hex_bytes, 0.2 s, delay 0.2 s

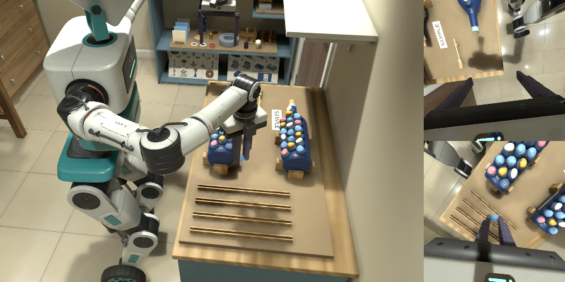R 90 809 768, 1 100 -1, 89 0 45, 21. L 26 735 1360, 0 100 0, -99 0 11, 128. Base. Camera 988, 0 69 72, 100 0 0

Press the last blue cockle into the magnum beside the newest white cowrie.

95585B8547F57FB7C0FFF800800800800800800000800800800
